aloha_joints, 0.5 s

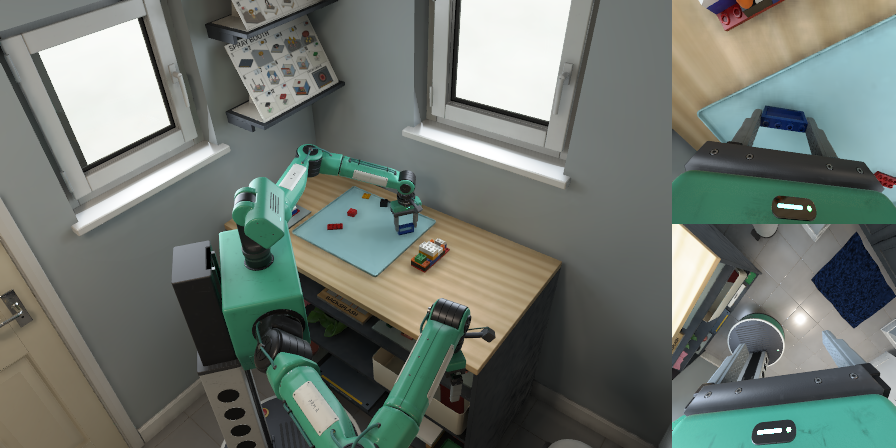R joints 133 71 -115 120 -70 98 -132, 447 -366 272, 0 0 -100, 0 -100 0, 110. L joints 97 62 -112 85 95 -75 -67, 615 486 40, -1 0 -100, -100 -4 1, 64. Torso joints 612. Base. Camera 123 -1094 1374, 11 78 -62, 98 -20 -8
[1.692, 1.084, -1.960, 1.477, 1.654, -1.301, -1.164, 0.58, 2.324, 1.244, -2.002, 2.101, -1.229, 1.703, -2.312, 1.00, 0.612, 0.000, 0.000, 0.000]

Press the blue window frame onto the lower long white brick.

[1.721, 1.094, -1.941, 1.488, 1.658, -1.346, -1.206, 0.45, 2.324, 1.245, -2.002, 2.102, -1.229, 1.703, -2.312, 1.00, 0.612, 0.000, 0.000, 0.000]
